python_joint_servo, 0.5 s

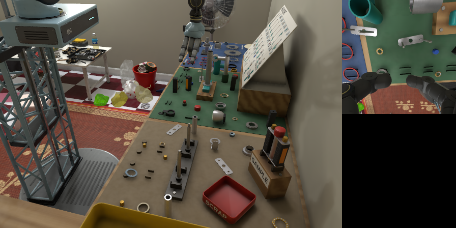R joints -69 63 -43 97 58 46 102, 598 431 879, 0 -1 -100, -25 -97 1, 25, tips 0 -25 158, 30 125 157, 0 23 160, -30 125 157. Torso joints 620. Base. Camera 634 -916 1359, -10 84 -54, 99 12 0
arm.servo_j([-1.202, 1.097, -0.755, 1.698, 1.013, 0.798, 1.774])
arm.gripper.move(0.025)
arm.move_thumb(0.000, -0.025, 0.158)
arm.move_index(0.030, 0.125, 0.157)
arm.move_middle(0.000, 0.023, 0.160)
arm.move_ring(-0.030, 0.125, 0.157)
torso.move(0.620)
base.move(0.000, 0.000, 0.000)

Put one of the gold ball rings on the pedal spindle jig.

arm.servo_j([-1.190, 1.277, -0.770, 1.477, 1.081, 0.859, 2.220])
arm.move_thumb(0.000, -0.026, 0.158)
arm.move_middle(0.000, 0.022, 0.160)
